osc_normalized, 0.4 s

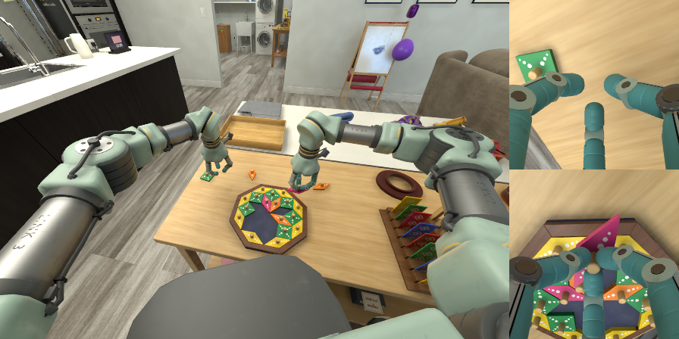R 497 -270 97, 0 0 -100, -98 18 0, 7, tips 0 -12 146, 9 5 146, -11 6 146. L 655 13 88, 16 -4 -99, -30 -95 -1, 20, tips 0 18 146, 16 -9 147, -16 -9 147. Base. Head -12 43. Camera 108 -19 584, 71 -15 -68, -21 -98 0

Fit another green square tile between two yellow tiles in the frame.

[-0.169, 0.298, -0.003, -0.007, -0.005, 0.107, 1.00, 0.000, 0.000, 0.000, 0.000, 0.000, 0.000, 0.000, 0.000, 0.000, 0.225, 0.243, -0.030, -0.004, -0.081, -0.029, 0.71, 0.000, 0.000, 0.000, 0.000, 0.000, 0.000, 0.000, 0.000, 0.000, 0.000, 0.000, 0.000, 0.000, 0.000]
